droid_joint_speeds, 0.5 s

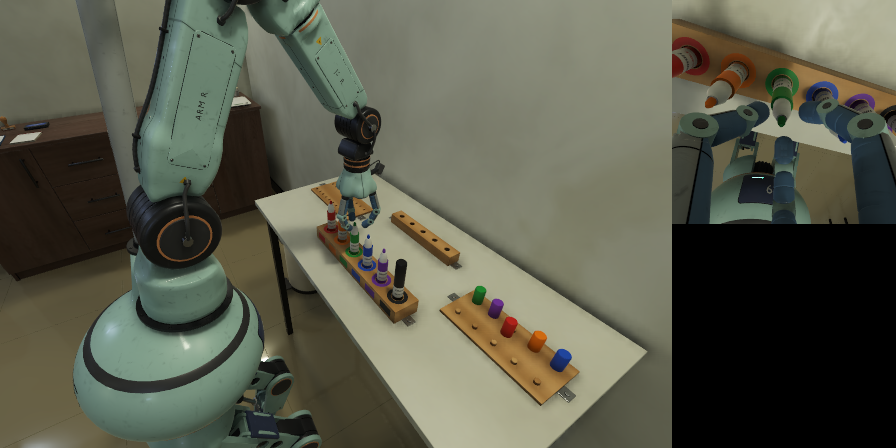R joints -9 11 125 -2 35 112, 355 57 142, -1 0 -100, -21 -98 0, 31, tips 0 -23 147, 20 12 147, -20 12 147. Torso joints 252. Base. Camera -7 -508 609, 39 72 -58, 87 -49 -2

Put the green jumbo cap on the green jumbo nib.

[0.38, 0.06, -0.35, 0.09, 0.29, -0.45, 0.80, 0.000, 0.000, 0.000, 0.000, 0.000, 0.000, 0.000, 0.000, 0.000, 0.000, 0.000, 0.000, 0.000]
